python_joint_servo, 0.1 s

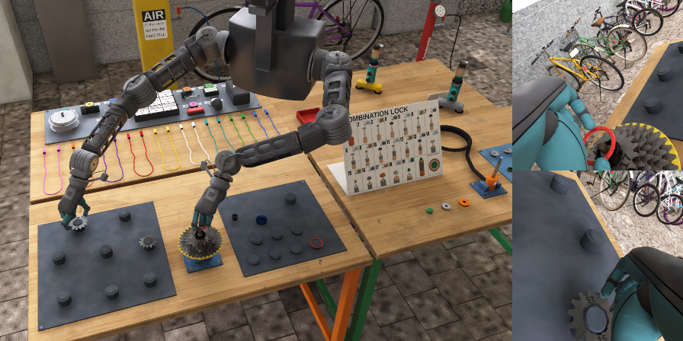R joints 61 38 -65 42 62 -41 12, 733 -446 32, 1 0 -100, 99 -12 1, 38, tips 15 10 114, 15 83 114, 6 44 74, -10 40 66. L joints 89 19 -109 84 33 -55 94, 677 11 139, 27 -7 -96, -96 0 -27, 23, tips 17 -20 107, 17 -72 108, 6 -44 63, -10 -43 56. Torso joints 382. Base. Camera 1618 552 1303, -71 -27 -65, -37 93 2
right.servo_j([1.066, 0.667, -1.128, 0.742, 1.090, -0.716, 0.210])
right.gripper.move(0.038)
right.move_thumb(0.015, 0.010, 0.114)
right.move_index(0.015, 0.083, 0.114)
right.move_middle(0.006, 0.044, 0.074)
right.move_ring(-0.010, 0.040, 0.066)
left.servo_j([1.549, 0.335, -1.902, 1.465, 0.581, -0.962, 1.637])
left.gripper.move(0.023)
left.move_thumb(0.017, -0.020, 0.107)
left.move_index(0.017, -0.072, 0.108)
left.move_middle(0.006, -0.044, 0.063)
left.move_ring(-0.010, -0.043, 0.056)
torso.move(0.382)
base.move(0.000, 0.000, 0.000)

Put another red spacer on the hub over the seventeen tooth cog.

right.servo_j([1.065, 0.666, -1.128, 0.739, 1.090, -0.714, 0.209])
right.move_thumb(0.014, 0.011, 0.114)
left.servo_j([1.537, 0.329, -1.902, 1.446, 0.589, -0.950, 1.628])
left.gripper.move(0.008)
left.move_thumb(0.017, -0.026, 0.106)
left.move_index(0.017, -0.066, 0.105)
